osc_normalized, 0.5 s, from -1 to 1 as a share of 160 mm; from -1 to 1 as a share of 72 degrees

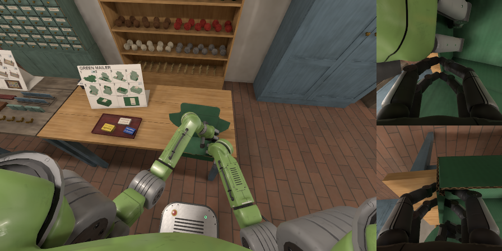R 466 -106 43, 42 -2 -91, 6 100 0, 3, tips 19 -7 144, 18 12 143, -18 12 143, -18 -7 144. L 516 -95 104, 23 -53 -82, 22 84 -49, 0, tips 18 5 147, 18 -7 147, -18 -5 147, -18 7 147. Base. Camera 103 8 804, 56 7 -82, 12 -99 0

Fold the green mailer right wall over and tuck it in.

[0.000, 0.000, 0.000, 0.000, 0.000, 0.000, 1.00, 0.000, 0.000, 0.000, 0.000, 0.004, 0.009, 0.000, -0.009, -0.004, 0.000, 0.000, 0.000, 0.002, 0.025, -0.071, 0.000, 0.000, 0.000, 1.00, 0.000, 0.009, 0.003, 0.000, -0.013, 0.006, 0.000, -0.018, 0.003, 0.000, 0.013, 0.006, 0.000, 0.000, 0.000]
